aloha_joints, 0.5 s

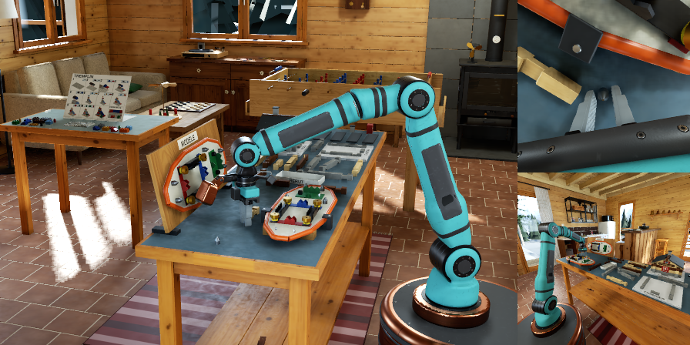R joints -2 15 97 0 69 -15, 785 30 18, 0 0 -100, -30 95 0, 24. Base. Camera 965 1904 735, -11 -95 -28, -99 12 0
[-0.041, 0.257, 1.687, 0.002, 1.197, -0.268, 0.22, 0.000, 0.000, 0.000]

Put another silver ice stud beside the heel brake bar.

[-0.041, 0.256, 1.695, 0.001, 1.182, -0.267, 0.00, 0.000, 0.000, 0.000]
